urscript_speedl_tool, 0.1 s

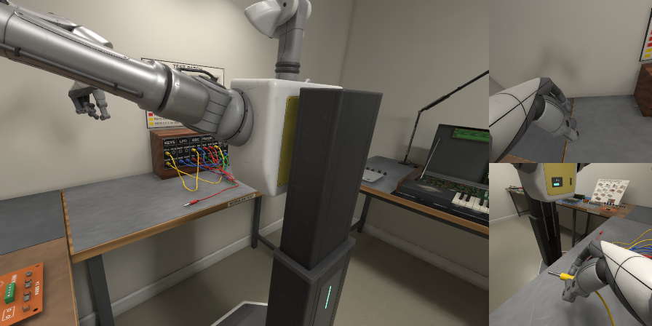R 95 307 1154, 51 85 -16, -43 9 -90, 0, tips 18 40 121, 19 63 123, 7 49 67, -11 47 60. L -467 117 720, 9 97 24, 93 0 -36, 5, tips 17 -36 122, 19 -66 124, 7 -47 80, -11 -44 71. Base. Camera 451, 2 32 95, 100 -6 0

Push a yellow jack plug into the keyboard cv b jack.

speedl(in_tool([-0.027, 0.091, -0.064, 0.56, -0.13, -0.80]), a=5) # right
rq_move(254) # right
set_thumb([-0.005, -0.030, 0.020]) # right
set_index([-0.006, 0.025, 0.020]) # right
set_middle([0.000, 0.000, 0.000]) # right
set_ring([0.000, 0.000, 0.000]) # right
speedl(in_tool([-0.004, -0.003, 0.001, 0.00, 0.00, 0.00]), a=5) # left
rq_move(243) # left
set_thumb([0.000, 0.000, 0.000]) # left
set_index([0.000, 0.000, 0.000]) # left
set_middle([0.000, 0.000, 0.000]) # left
set_ring([0.000, 0.000, 0.000]) # left
set_base([0.000, 0.000, 0.00])
